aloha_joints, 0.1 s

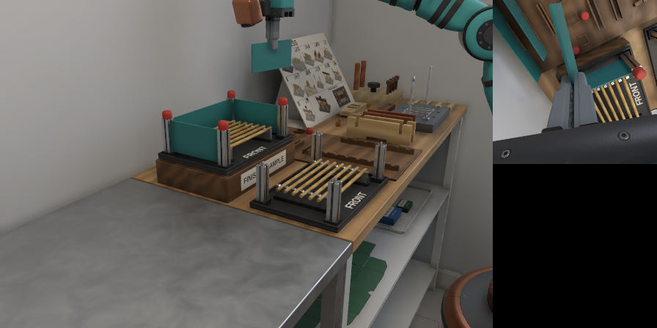R joints -28 20 56 0 104 -60, 736 359 290, 0 0 -100, -100 4 0, 2. Base. Camera -117 1295 439, 67 -65 -36, -70 -71 -1
[-0.490, 0.342, 0.971, -0.003, 1.824, -1.045, 0.02, 0.000, 0.000, 0.000]

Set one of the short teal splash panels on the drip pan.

[-0.581, 0.282, 1.084, 0.003, 1.766, -0.726, 0.00, 0.000, 0.000, 0.000]
